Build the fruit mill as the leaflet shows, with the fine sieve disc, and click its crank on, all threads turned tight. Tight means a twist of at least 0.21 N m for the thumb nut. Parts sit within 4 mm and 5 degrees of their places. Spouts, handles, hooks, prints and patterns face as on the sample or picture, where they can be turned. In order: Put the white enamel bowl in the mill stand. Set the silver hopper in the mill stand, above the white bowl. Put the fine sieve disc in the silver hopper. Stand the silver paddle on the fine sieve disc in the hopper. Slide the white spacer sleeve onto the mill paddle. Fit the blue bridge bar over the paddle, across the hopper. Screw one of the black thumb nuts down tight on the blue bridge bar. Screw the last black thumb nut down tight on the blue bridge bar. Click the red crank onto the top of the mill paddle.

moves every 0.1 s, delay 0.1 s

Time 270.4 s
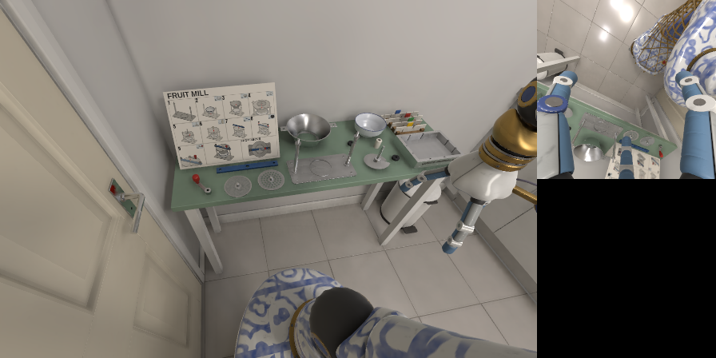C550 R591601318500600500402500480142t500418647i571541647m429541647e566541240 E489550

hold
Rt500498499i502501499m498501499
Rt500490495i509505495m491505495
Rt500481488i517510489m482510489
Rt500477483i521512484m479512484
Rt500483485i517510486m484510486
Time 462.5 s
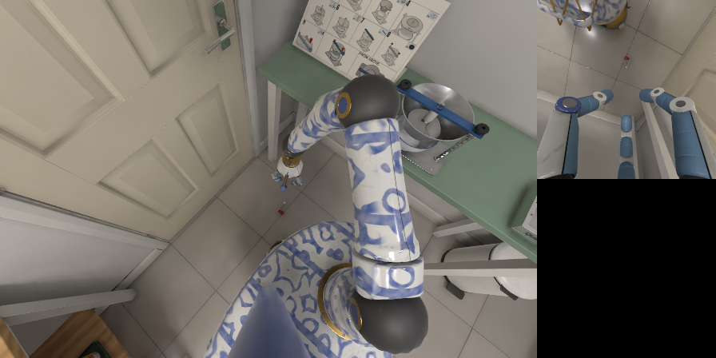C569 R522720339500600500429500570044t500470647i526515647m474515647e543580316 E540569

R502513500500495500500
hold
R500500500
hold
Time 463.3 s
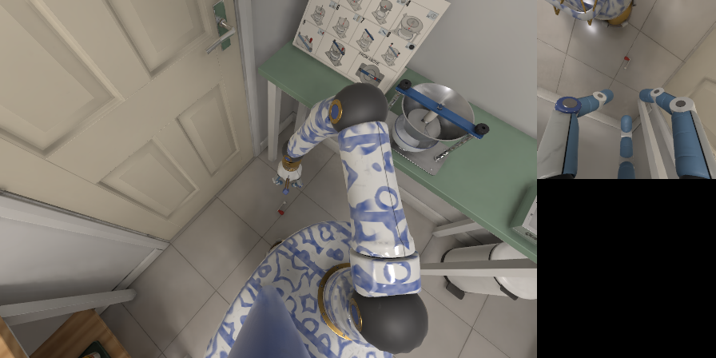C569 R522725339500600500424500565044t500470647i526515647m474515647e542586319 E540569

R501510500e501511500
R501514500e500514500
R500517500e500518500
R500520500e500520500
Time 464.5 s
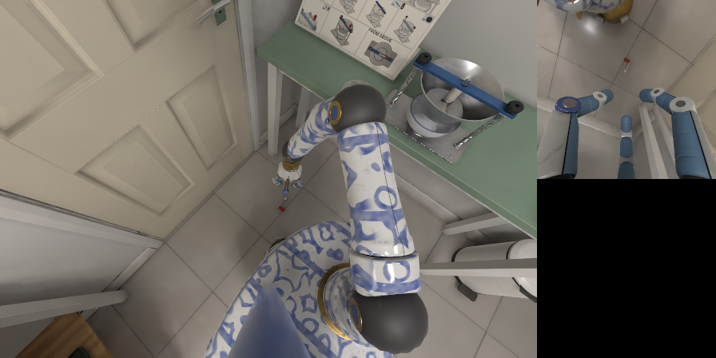C569 R522727339500600500424500565044t500470647i526515647m474515647e542587319 E540569

R500518500e500518500
R500518500e500518500
R500518500e500518500
R500517500e500517499
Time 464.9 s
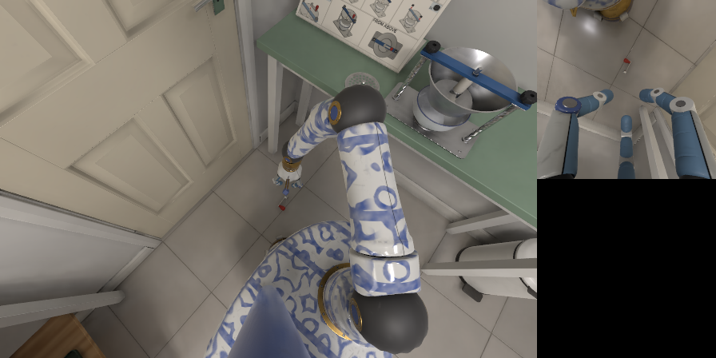C569 R522727339500600500424500565044t500470647i526515647m474515647e542587319 E540569

R500518500e500519499
R500521499e500521500
R500521499e500521500
R500522500e500522500
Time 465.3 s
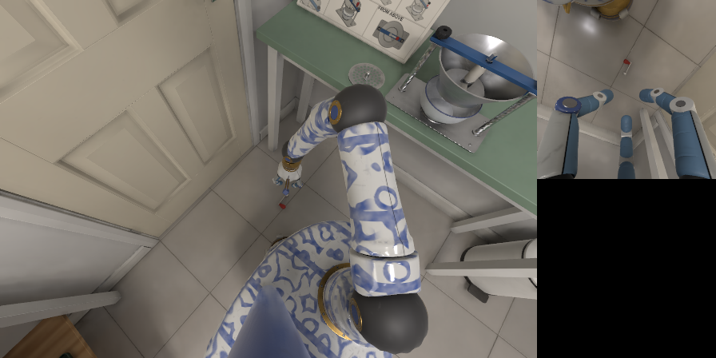C569 R522726339500600500424500565044t500470647i526515647m474515647e542586319 E540569

R500523500e500523500
R500521500e500522500
R500521500e500521500
R500521500e500521500
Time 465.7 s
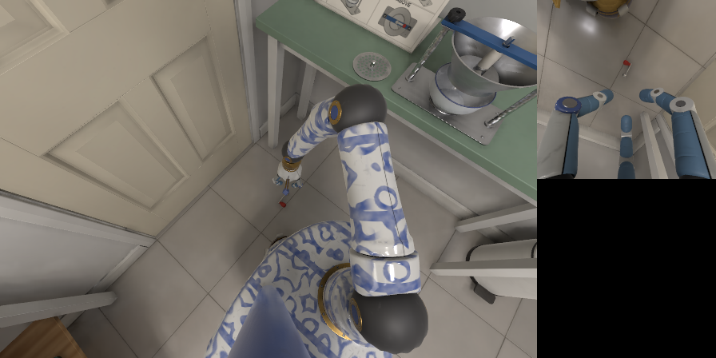C569 R522726339500600500424500565044t500470647i526515647m474515647e542586319 E540569

R500520500e500520500
R500519500e500519500
R500519500e500519500
R500519500e500519500
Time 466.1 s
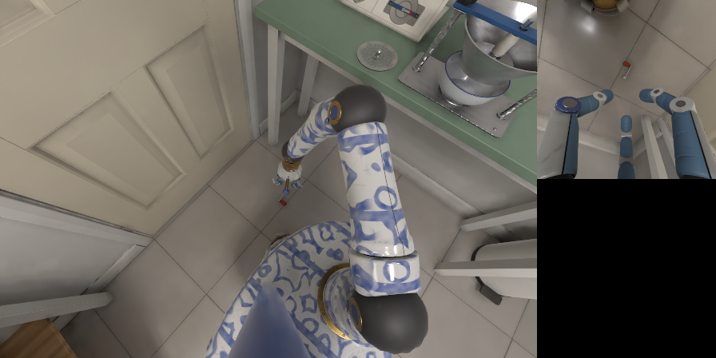C569 R522727339500600500424500565044t500470647i526515647m474515647e542587319 E540569

R500519500e500519500
R500518500e500519500
R500518500e500518500
R500518500e500518500
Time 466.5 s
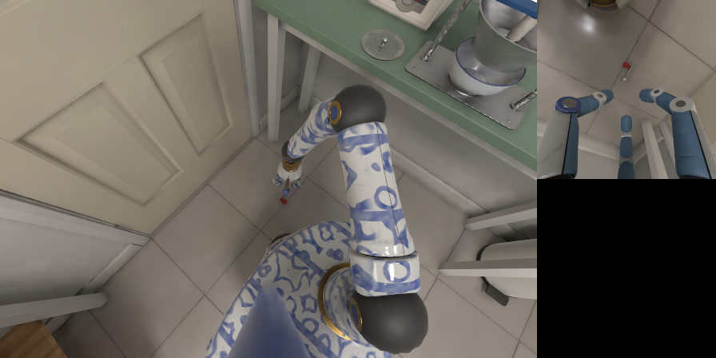C569 R522727339500600500424500565044t500470647i526515647m474515647e542587319 E540569

R500519500e499519500
R500518500e500518500
R500517500e500517500
R500516500e500517500
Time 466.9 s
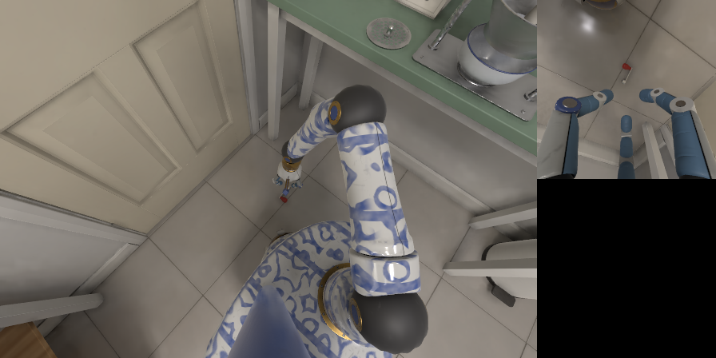C569 R522727339500600500424500565044t500470647i526515647m474515647e542587319 E540569

R500517500e500517500
R500516500e500517500
R500517500e500518500
R500518500e500519500
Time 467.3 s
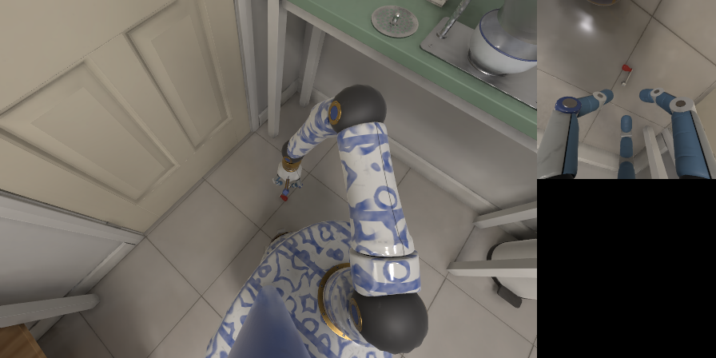C569 R522727339500600500424500565044t500470647i526515647m474515647e542587319 E540569

R500519500e500519500
R500519500e500519500
R500518500e500519500
R500517500e500518499
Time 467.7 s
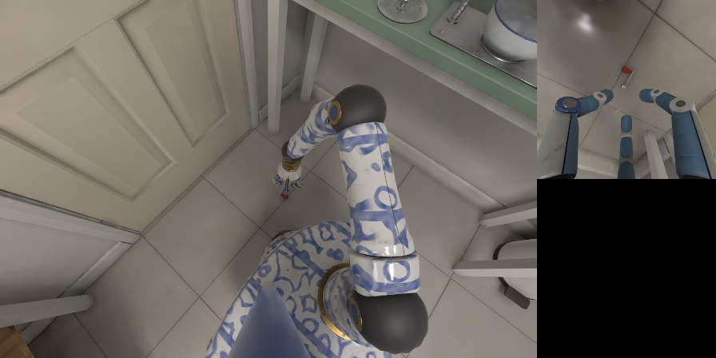C569 R522727339500600500424500565044t500470647i526515647m474515647e542587319 E540569

R500515500e501516499
R500513500e501514499
R500510500e501510499
R500506499e500507500
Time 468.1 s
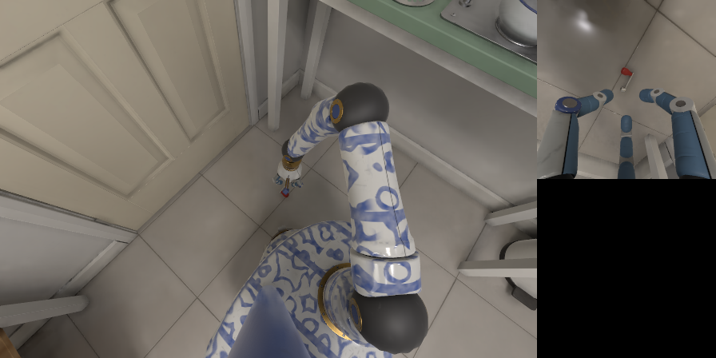C569 R522725339500600500424500565044t500470647i526515647m474515647e542585319 E540569

Re500502500
R500501500
hold
hold
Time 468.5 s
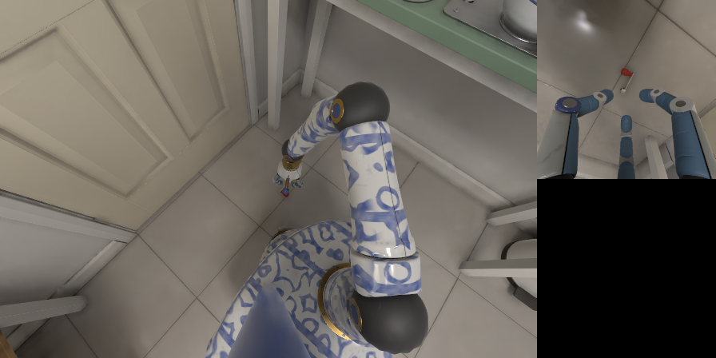C569 R522725339500600500424500565044t500470647i526515647m474515647e542586318 E540569

R501511500500499500500t500502500i499500500m502499500
R502522501500498500500t500504499i496498499m505497498
R502532501501497500500t500511496i486492495m514492494
R502538501501496500500t500501500i499500500m501500500
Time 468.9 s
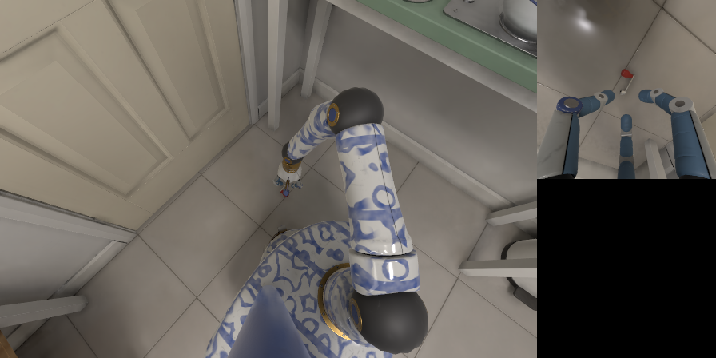C569 R522731339500600500423500563038t500473646i524514646m477513646e542590320 E540569

R502540501500496500500t500497501m496502501
R502540501500497500500m493504503
R501541500501498500500
R501539500
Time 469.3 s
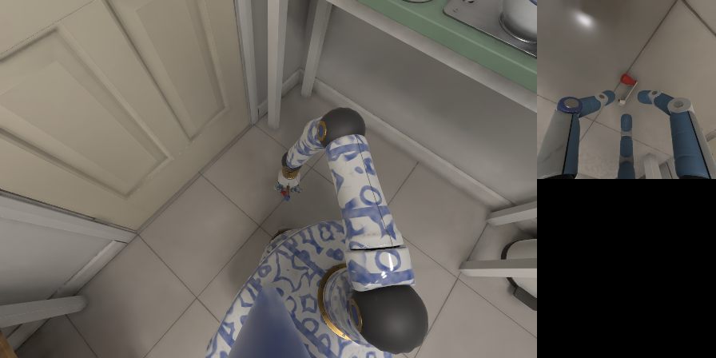C569 R523749339500600500420500559039t500473646i523514646m476514646e540606321 E540569

R501532500
R500524500
R500513500
R500504500
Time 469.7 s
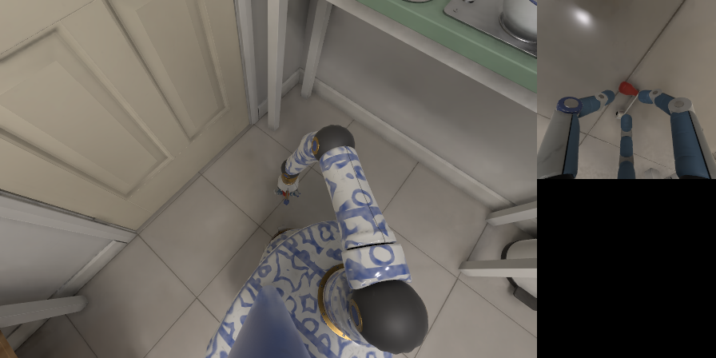C569 R523761339500600500419500559040t500472646i524514646m476514647e540621321 E540569

hold
hold
R501509499500499500500
R502519499500498499500
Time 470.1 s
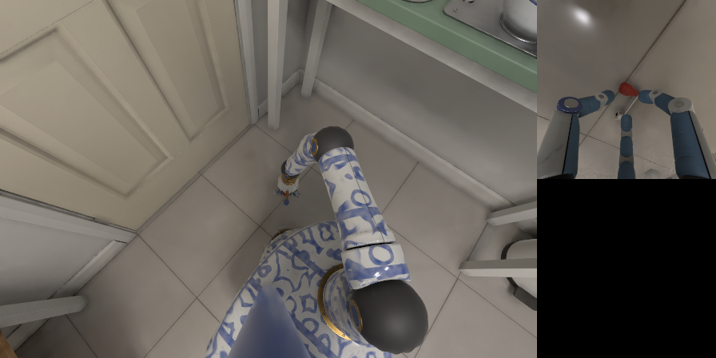C569 R523762340500600501419500559040t500472646i524514646m476514647e539622320 E540569

R502524499
R500523499500499500500
R500518500
R501513500
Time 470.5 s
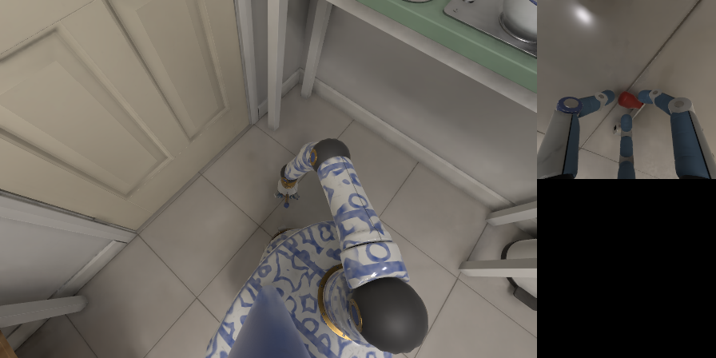C569 R523772339501600500418501557040t500472646i524514646m476514647e540632318 E540569

hold
R500502500
hold
Rt500502500i498499500m503499500
Rt500504500i496498500m504497500
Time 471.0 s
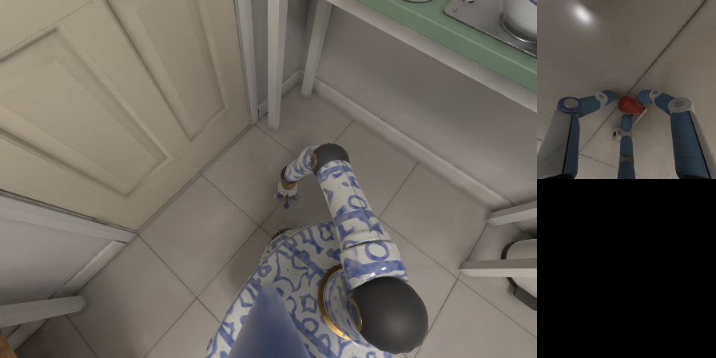C569 R524775339501600500418500557040t500472646i524514646m476514647e541636317 E540569

Rt500504500m504497500
Rt500504500i496498500m505497500
Rt500504500i496497500m505497500
Rt500504500m505497499
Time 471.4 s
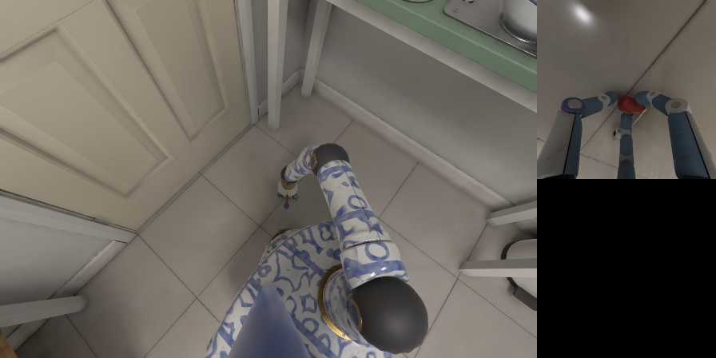C569 R524775339501600500418500557031t500477646i520512646m480511647e541635317 E540569

Rt500504500i496497500m505497499
Rt500504500i500500501m501500499
Rt500502499i497498498m504498498
Rt500506497i490494495m510494495
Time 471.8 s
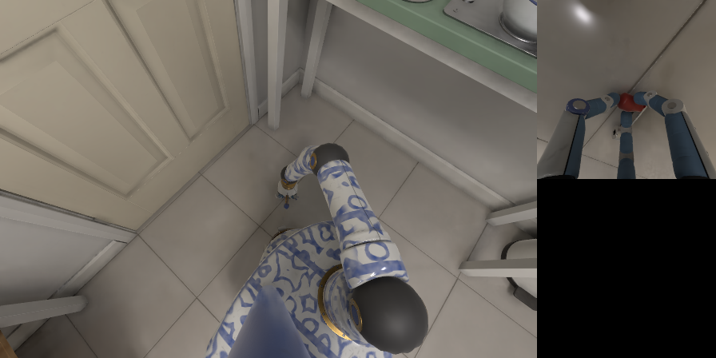C569 R524775339501600500418500557024t500481647i518510647m483510647e541635317 E540569

Rt500511494i484491491m516491491
Rt500512494i484491491m516491491
Rm516492492
hold
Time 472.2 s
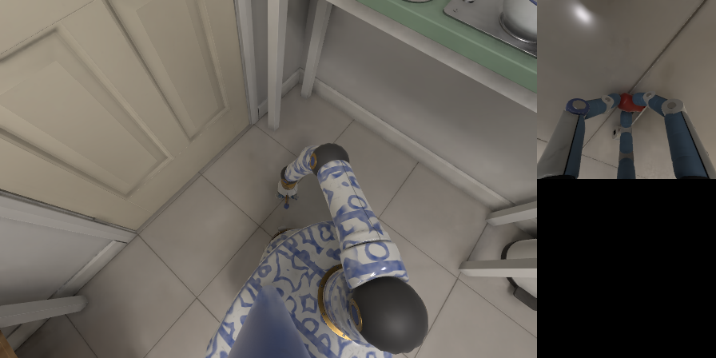C569 R524775339501600500418500557021t500482646i516509646m484508646e541635317 E540569

hold
Rm515492492
hold
R499500500
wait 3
R500494500
R500486500
R500476501
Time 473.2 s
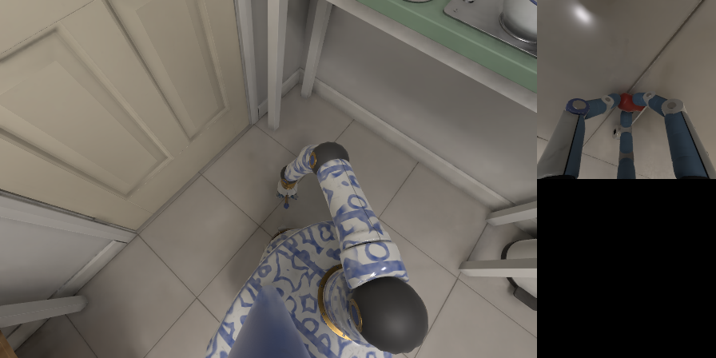C569 R523773339500600500418500557021t500482645i516509646m484509646e541634318 E540569

R499467501e501465508
R499458500e500458508
R500452500
R500449500
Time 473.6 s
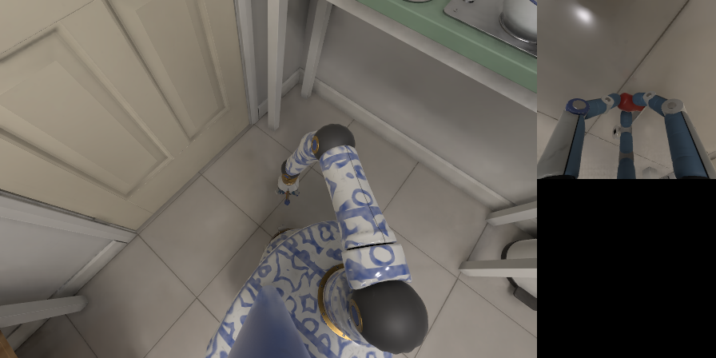C569 R523757339500600501418500557021t500482645i516509646m484509646e540620321 E540569

R500449500
R499450500
R499452500
R500459500
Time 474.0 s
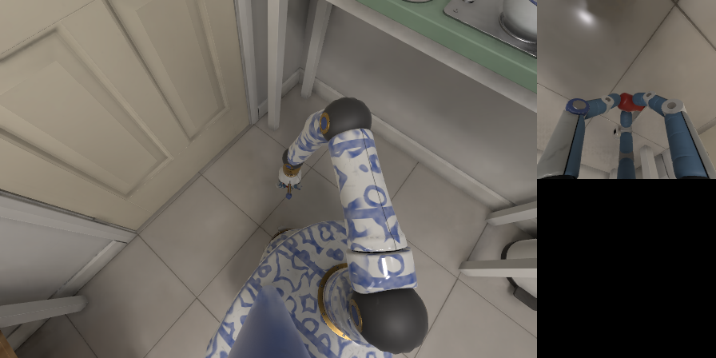C569 R523736339500600501418500557021t500482645i516509646m484509646e540598321 E540569

R500469500
R500484500
R500495500
hold
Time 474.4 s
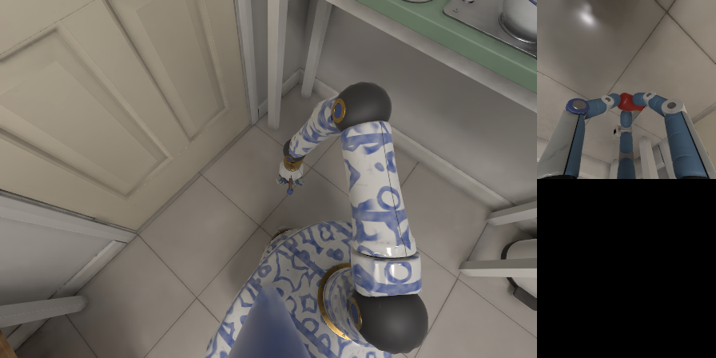C569 R523725339501600500418500557021t500482645i516509646m484509646e543586319 E540569

hold
R500499500
R500497500
R500494499e502494500
R500490500e502490501
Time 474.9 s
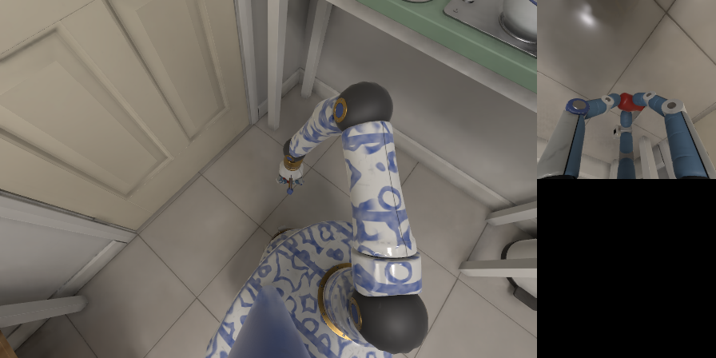C569 R523724339501600500418500557021t500482645i516509646m484509646e544586319 E540569

R500487500e500487501
R500484500e500484500
R500481500e500481500
R500478500e500478500
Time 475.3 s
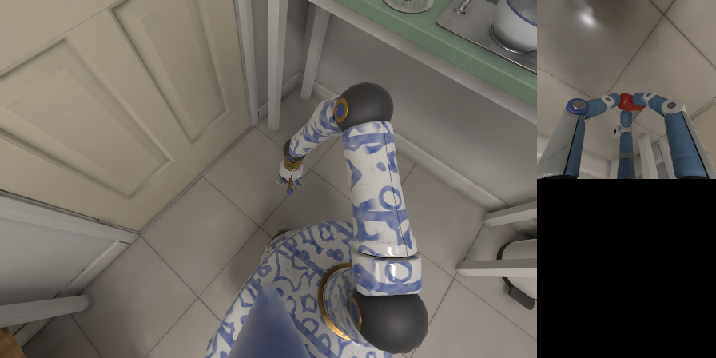C569 R523725339501600500418500557021t500482645i516509646m484509646e544586319 E540569

R500476500e500476499
R500475500e501475498
R500477500e501478499
R500480500e501480500
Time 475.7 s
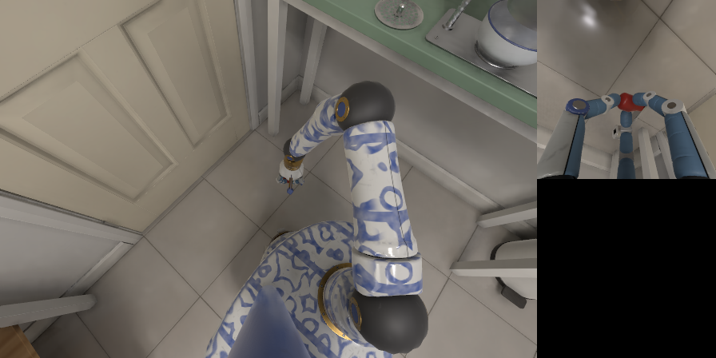C569 R523723339501600500418500557021t500482645i516509646m484509646e544585318 E540569

R500481500e500481500
R500482500e500482500
R500481500e500481500
R500481500i484492491e500481500
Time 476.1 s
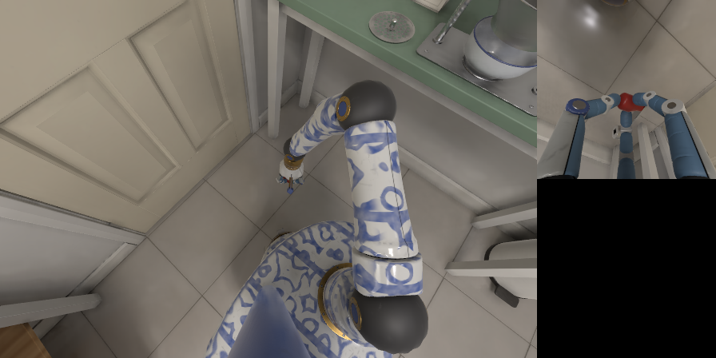C569 R523723339501600500418500557021t500482645i516509646m484509646e545585318 E540569

R500481500e500481500
R500480500e500480500
R500480500e500480500
R500481500e500481500
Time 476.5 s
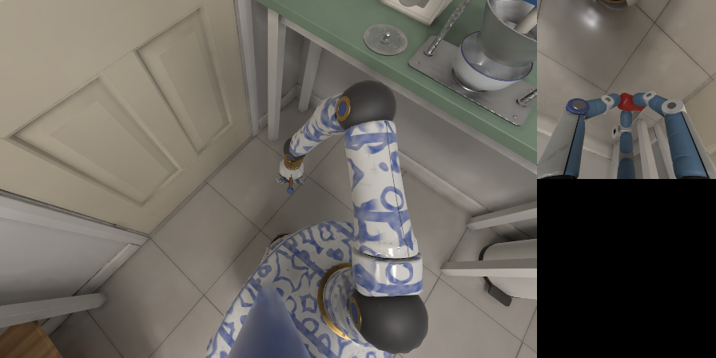C569 R523723339501600500418500557021t500482645i516509646m484509646e545585318 E540569

R500481500e500481500
R500480500e500480500
R500480500e500480500
R500480500e500480500
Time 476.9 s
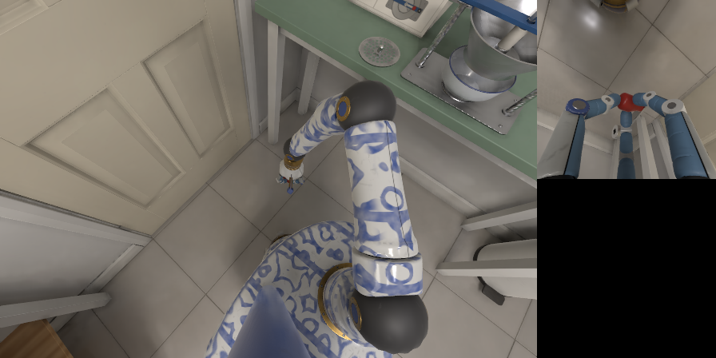C569 R523723339501600500418500557021t500482645i516509646m484509646e545585318 E540569

R500480500e500480500
R500480500e500480500
R500480500e500480500
R500478500e500478500
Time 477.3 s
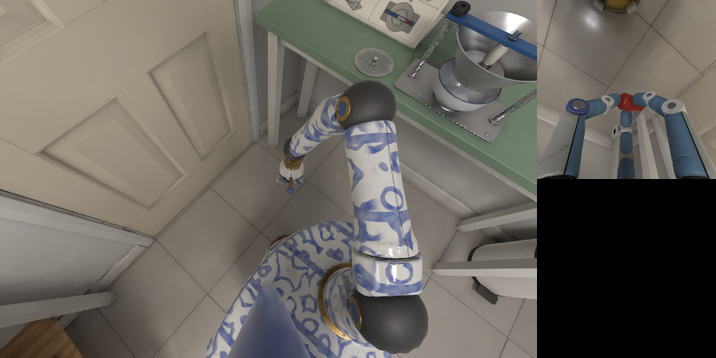C569 R523723339501600500418500557021t500482645i516509646m484509646e545585318 E540569

R500478500e500478500
R500478499e500478500
R500478499m515493492e500478500
R500477500e500477500
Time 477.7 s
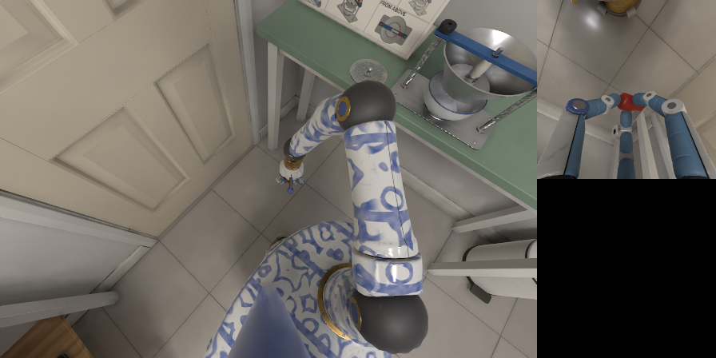C569 R523723339501600500418500557021t500482645i516509646m484509646e545585318 E540569

R500477500e500477500
R500478500e500478500
R500478500e500478500
R500478500e500478500
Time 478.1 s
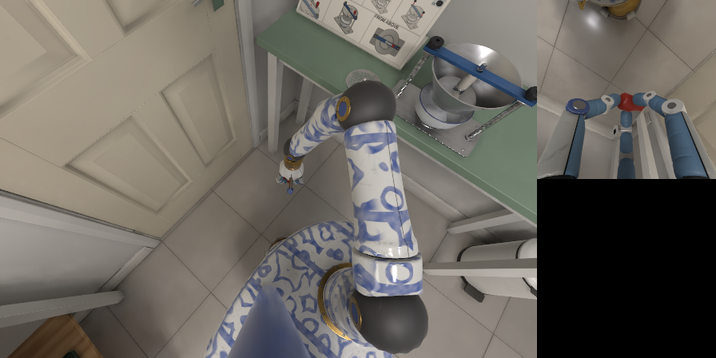C569 R523723339501600500418500557021t500482645i516509646m484509646e545585318 E540569

R500477500e500478500
R500479500e500479500
R500479500e500479500
R500479500e500479500
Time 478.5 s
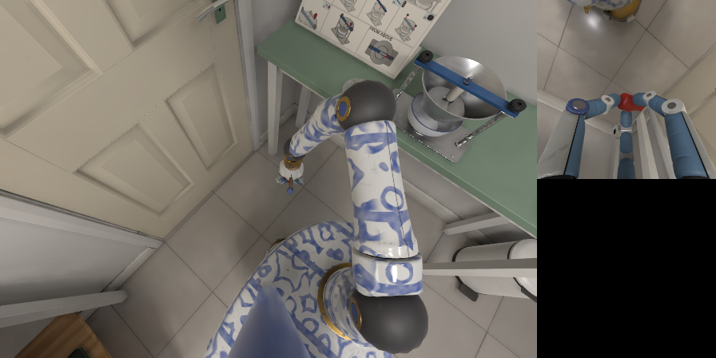C569 R523723339501600500418500557021t500482645i516509646m484509646e545585318 E540569

R500478500e500478500
R500477500e500477500
R500477500e500478500
R500479500e500479500
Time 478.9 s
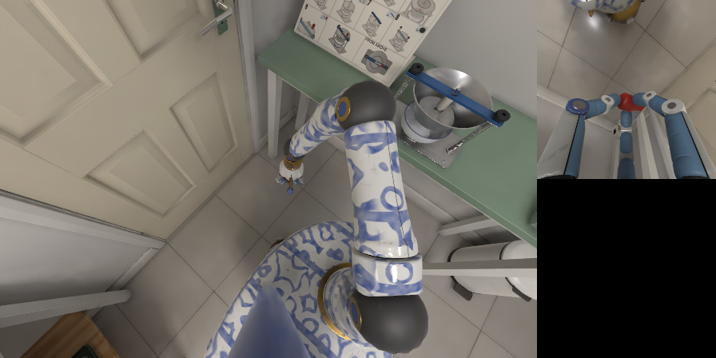C569 R523723339501600500418500557021t500482645i516509646m484509646e545585318 E540569

R500481500e499481500
R500483500e499483500
R500486500e499486501
R501490500e499489501
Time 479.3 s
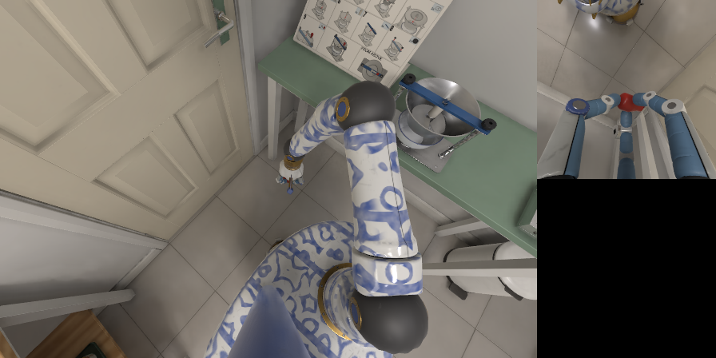C569 R523724339501600500418500557021t500482645i516509646m484509646e544585318 E540569

R500493500e499494501
R500496499e500496500
Re499497499
hold
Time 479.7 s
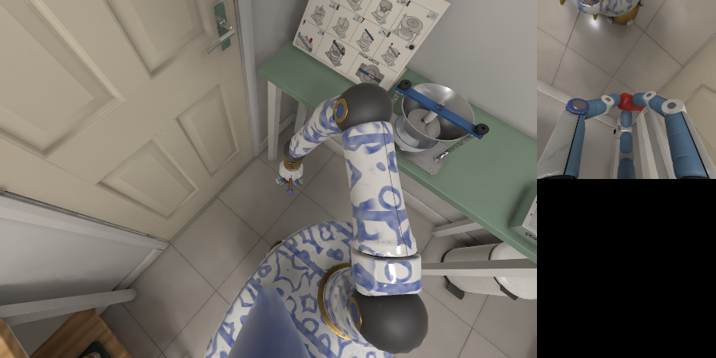C569 R523725339501600500418500557021t500482645i516509646m484509646e544587319 E540569

hold
hold
hold
E488495
E462484
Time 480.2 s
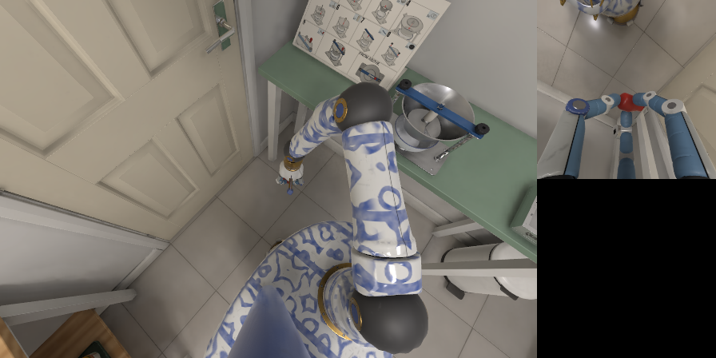C569 R523725339501600500418500557021t500482645i516509646m484509646e544586319 E540569

E428470
E397457
E379450
E377449
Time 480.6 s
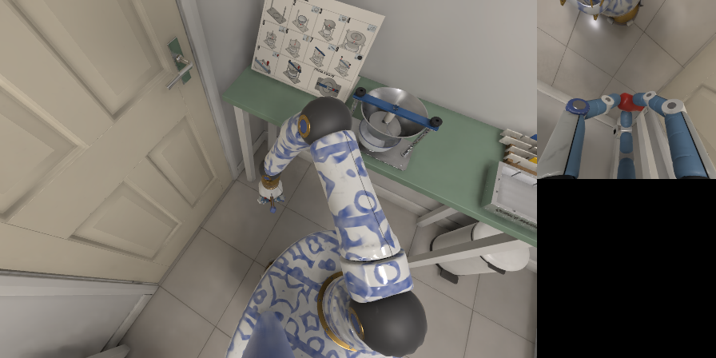C563 R498726339500600500406500535021t500482645i516509646m484509646e523587324 E526563

E393456
E424468
hold
hold
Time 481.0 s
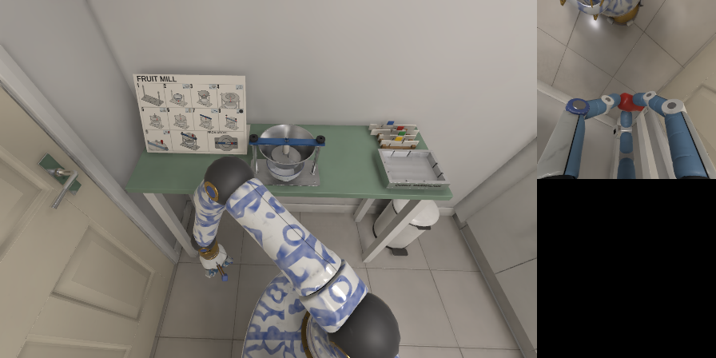C552 R452729322500600500401500488021t500482645i516509646m484509646e480590321 E498551

hold
hold
hold
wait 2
R500486500
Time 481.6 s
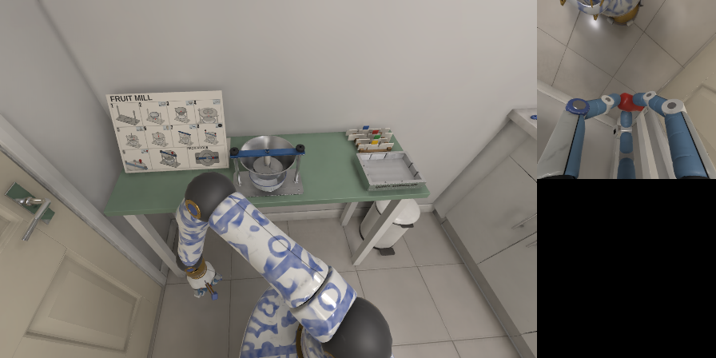C550 R446729319500600500402500482021t500482645i516509646m484509646e475591319 E495550

R501471501
R504457501499499500500m515494493
R507448502
R511443503499499500500
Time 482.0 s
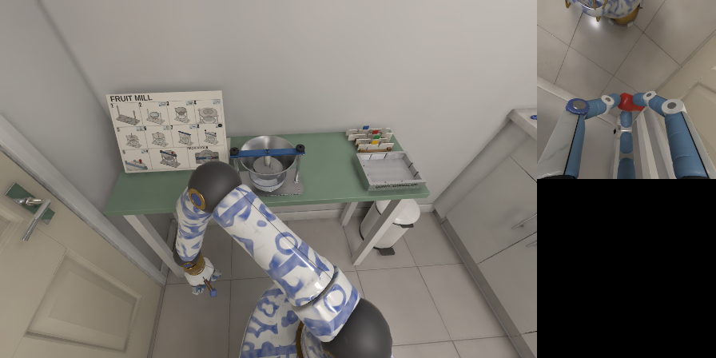C550 R447718319500600500402500481021t500482645i516509646m484509646e480581319 E495550

R514442504500498500500
R517443506500498500500
R521444506499497499500
R525445507499497499500
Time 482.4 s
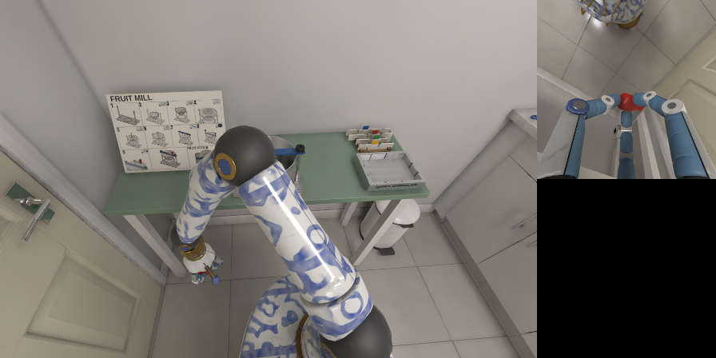C550 R452694321499600501402499479021t500482645i516510646m484509646e495562318 E495550

R529447509499497500500
R532450511499496500500
R535452512499495499500
R538455513499495499500e546475477
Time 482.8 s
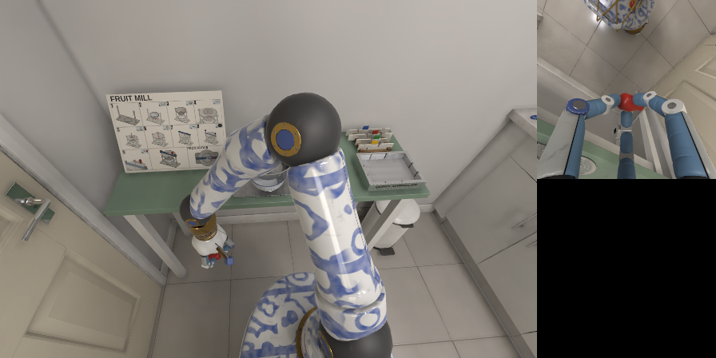C550 R464671325499600501403499474021t500482645i516510646m484509646e516546313 E495550

R541458513499495500500
R544461515499494500500
R545464517499494500500
R546467518499493500500
